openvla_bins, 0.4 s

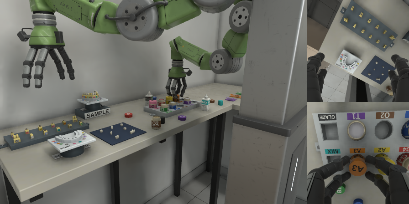R 122 -39 1118, -1 97 26, -71 17 -68, 29, tips 19 -23 146, 18 23 146, -18 23 146, -18 -23 147. L -303 -69 626, 0 97 25, 23 -25 94, 126, tips 18 74 147, 18 -74 147, -18 -74 147, -18 74 147. Base. Camera 304, 1 -97 -26

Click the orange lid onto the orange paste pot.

128 114 125 128 128 128 56 128 130 128 128 126 128 128 125 129 128 131 128 128 128 128 128 128 128 255 128 128 128 128 128 128 128 128 128 128 128 128 128 128 128
